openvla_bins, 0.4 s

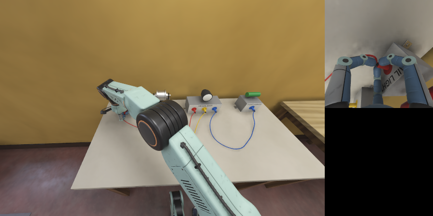R -246 43 710, -1 51 86, -3 -86 51, 10, tips 0 -15 131, 11 2 132, -12 3 132. Base. Head -2 46. Camera 582, 0 -69 -72

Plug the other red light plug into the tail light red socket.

128 123 132 128 128 128 0 128 128 128 128 128 128 128 128 128 128 128 128 128 128
